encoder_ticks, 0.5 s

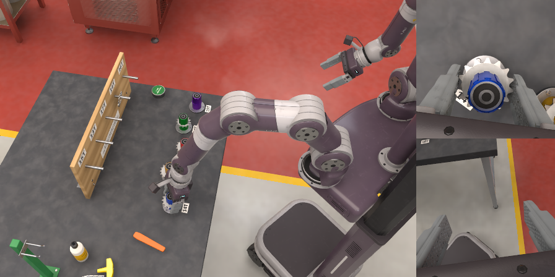R joints 26 -7 37 143 99 44 12, 311 -143 215, 49 52 -70, 72 -69 -2, 94. L joints 48 37 38 83 147 -11 54, 340 536 36, 7 24 -97, 94 -34 -2, 63. Torso joints 784. Base. Camera -171 842 1252, 43 -38 -82, -64 -77 3
2349,1968,2464,3674,3175,2545,2184,94,2594,2474,2476,2987,3715,1920,2668,63,784,0,0,2048

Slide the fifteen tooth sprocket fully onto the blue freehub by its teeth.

2347,1967,2464,3674,3176,2545,2184,94,2594,2485,2482,2972,3706,1923,2676,53,784,0,0,2048
